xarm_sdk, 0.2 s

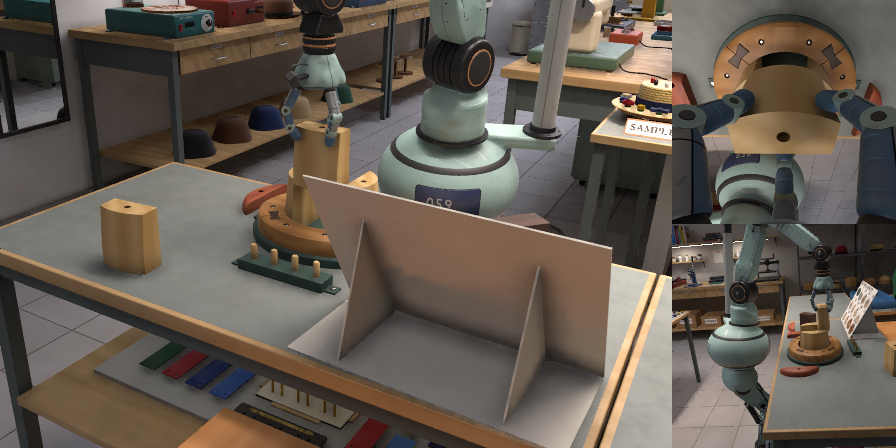R 310 -255 231, 0 1 -100, -78 -62 0, 62, tips 0 -39 147, 34 21 147, -32 19 149. Base. Camera 1563 -50 591, -91 -12 -39, -14 99 2
arm.set_servo_cartesian([310.2, -254.7, 230.6, -179.8, 0.5, -51.5])
arm.set_gripper_position(370)
arm.move_thumb(0.0, -38.9, 147.4)
arm.move_index(33.9, 21.4, 147.3)
arm.move_middle(-32.4, 19.2, 148.9)
base.move(0.0, 0.0, 0.0)

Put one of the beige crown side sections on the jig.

arm.set_servo_cartesian([310.2, -254.7, 222.6, -179.8, 0.4, -51.5])
arm.set_gripper_position(283)
arm.move_thumb(0.0, -30.6, 145.8)
arm.move_index(23.6, 19.3, 145.3)
arm.move_middle(-17.2, 9.1, 144.4)
base.move(0.0, 0.1, 0.0)
